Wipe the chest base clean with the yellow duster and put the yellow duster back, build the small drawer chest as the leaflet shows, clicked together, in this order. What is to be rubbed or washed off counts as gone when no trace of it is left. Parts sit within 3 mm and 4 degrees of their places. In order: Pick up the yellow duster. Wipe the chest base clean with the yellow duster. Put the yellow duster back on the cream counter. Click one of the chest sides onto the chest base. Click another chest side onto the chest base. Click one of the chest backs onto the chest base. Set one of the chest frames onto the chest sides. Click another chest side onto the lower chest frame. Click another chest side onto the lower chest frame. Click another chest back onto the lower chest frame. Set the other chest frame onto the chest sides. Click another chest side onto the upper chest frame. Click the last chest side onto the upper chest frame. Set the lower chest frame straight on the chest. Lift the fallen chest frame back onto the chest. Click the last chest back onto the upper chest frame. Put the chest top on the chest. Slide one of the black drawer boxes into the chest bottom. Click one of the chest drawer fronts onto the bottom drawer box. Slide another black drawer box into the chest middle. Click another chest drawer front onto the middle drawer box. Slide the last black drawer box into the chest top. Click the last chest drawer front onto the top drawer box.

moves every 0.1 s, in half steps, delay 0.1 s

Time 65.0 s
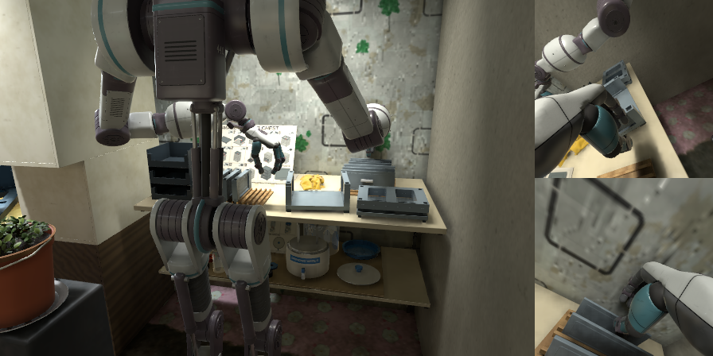C515 R622587685506598520529479593027t522532654i530580655m506579655e578542541 L494584587501600501401501513027t521466653i530419654m506418654e357535571

Rt500503499i500496499m500498499 L399510437
R502498500t501512496i500487497m500492498 L419508450
Rt500502500i500498500m500498500 L439506464
Rt500505499i500498499m500499500 L462502479
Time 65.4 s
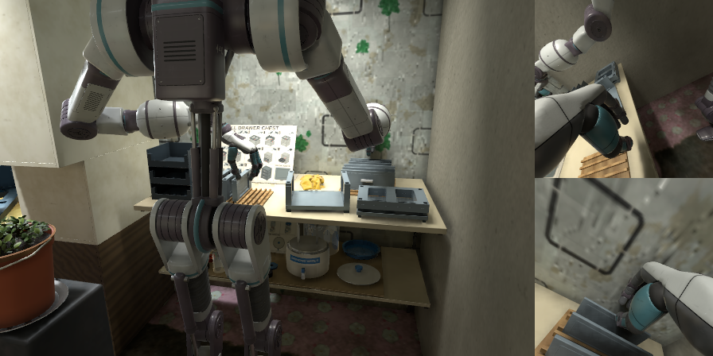C515 R622587685506598520529479593009t522543651i530571653m506573653e578541541 L476586576501600501401501513027t521466653i530419654m506418654e339527561

Rt501513496i500493497m500497498 L476502487
Rt499498501i500502501m500501501 L490500492
Rt500501500i500500501m500499500 L495500497
Rt500506498i500496499m500497499
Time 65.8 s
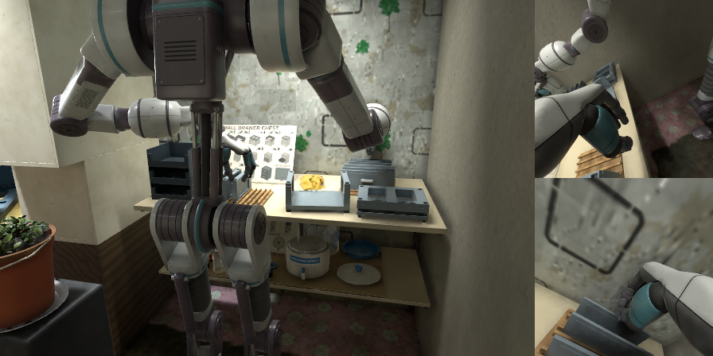C515 R622587685506598520529479593008t522545652i530572654m506574654e578541541 L473586574501600501401501513027t521466653i530419654m506418654e336525559

Rt500496501i500503500m500501500
Ri500505501
Rt499491503i500507502
Rm500502501
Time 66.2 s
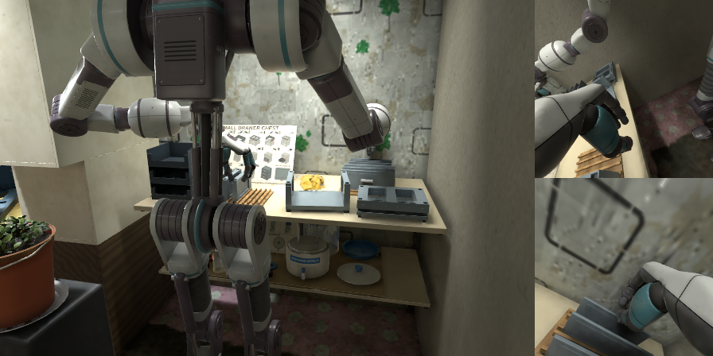C515 R622587685506598520529479593012t521542653i530575654m506574654e578541541 L473586574501600501401501513027t521466653i530419654m506418654e336525559

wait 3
R500502500
R500504500
hold
hold
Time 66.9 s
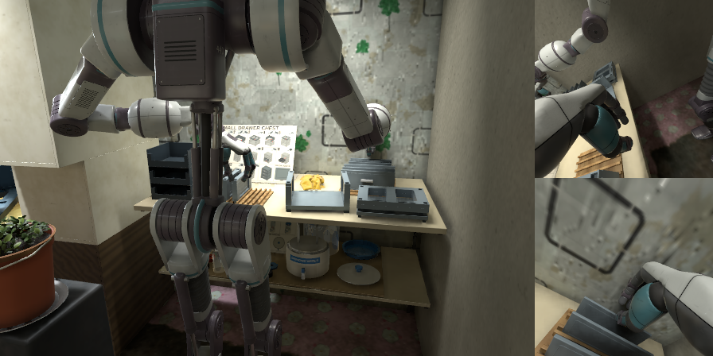C515 R622587685506598520529479593014t521541653i530575654m506575654e578541541 L473586574501600501401501513027t521466653i530419654m506418654e336525559

hold
R504512499
R508524498498500500500
R510536498
R508538498498498500500
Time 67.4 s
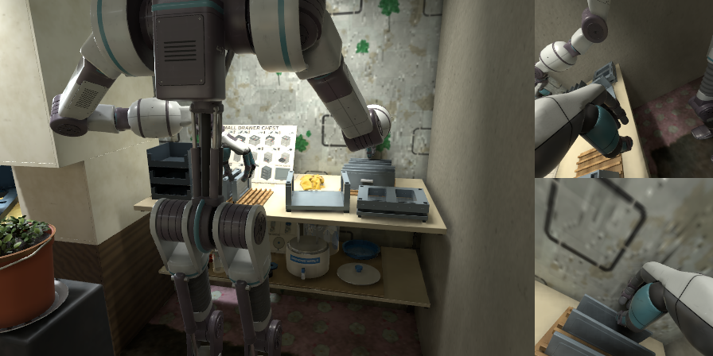C515 R623591685506598519529480593014t521541653i530575654m506575654e578540542 L473586574501600501401501513027t521466653i530419654m506418654e336525559

R504536499
R500526500
R498512500
hold
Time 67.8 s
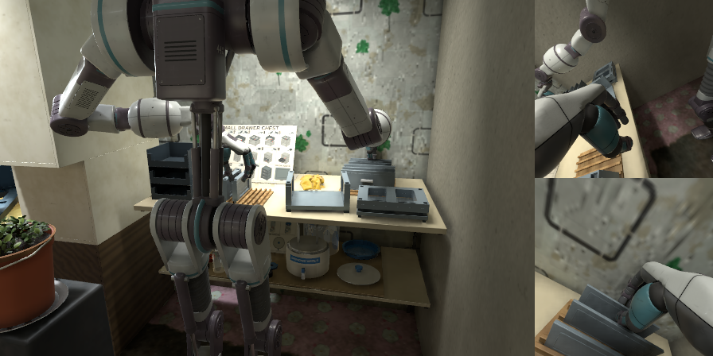C515 R624597684506598518529481594014t521541653i530575654m506575654e577540542 L473586574501600501401501513027t521466653i530419654m506418654e336525559

R500500500
hold
Rt500502500i500499500m500498500
Rt500505500i500496500m500495500
Rt500505500
Rt500505500i500495500m500495500
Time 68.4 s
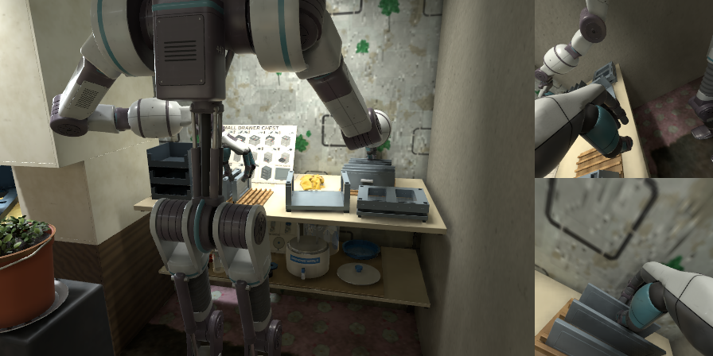C515 R624597684506598518529481594009t521544653i530573655m506572655e577540542 L473586574501600501401501513027t521466653i530419654m506418654e336525559

Rt500504500i500495500m500495500
Rt500504500i500495500m500495500
Rt500501500i500498500m500499500
Rt501514495i500493497m500496497
